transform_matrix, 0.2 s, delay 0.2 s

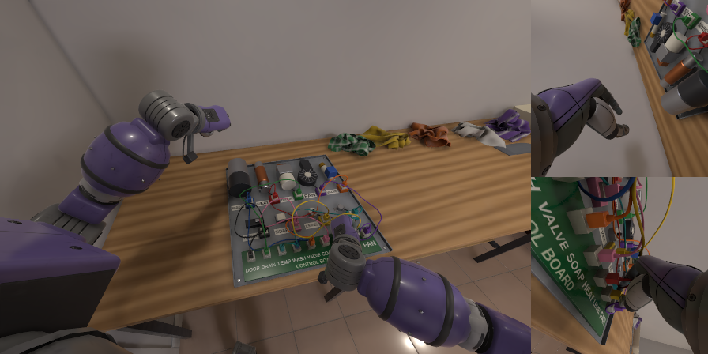R 438 -159 887, 40 -65 -64, 86 50 3, 0, tips 4 44 121, 15 66 126, 7 44 67, -10 42 60. L 517 326 1120, 49 54 -68, -78 63 -7, 13, tips 15 -27 125, 15 -67 125, 7 -43 74, -10 -40 66. Base. Head 18 46. Camera 104 26 1415, 66 21 -72, 31 -95 0
right matrix: -0.303 0.863 0.404 0.438 0.566 0.504 -0.653 -0.159 -0.767 0.030 -0.641 0.887; gripper: 0.000; thumb: 0.004 0.044 0.121; index: 0.015 0.066 0.126; middle: 0.007 0.044 0.067; ring: -0.010 0.042 0.060
left matrix: -0.389 -0.778 0.494 0.517 -0.564 0.625 0.540 0.326 -0.729 -0.068 -0.682 1.120; gripper: 0.013; thumb: 0.015 -0.027 0.125; index: 0.015 -0.067 0.125; middle: 0.007 -0.043 0.074; ring: -0.010 -0.040 0.066
base: 0.000 0.000 0.000
head: 0.310 0.799

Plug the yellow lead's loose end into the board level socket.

right matrix: -0.317 0.864 0.391 0.441 0.565 0.503 -0.653 -0.158 -0.761 0.014 -0.648 0.889; thumb: 0.015 0.034 0.123; index: 0.016 0.062 0.124; middle: 0.006 0.045 0.070; ring: -0.010 0.040 0.064
left matrix: -0.389 -0.778 0.494 0.518 -0.563 0.625 0.541 0.325 -0.729 -0.067 -0.681 1.121; index: 0.015 -0.067 0.126; middle: 0.006 -0.043 0.074
head: 0.307 0.799
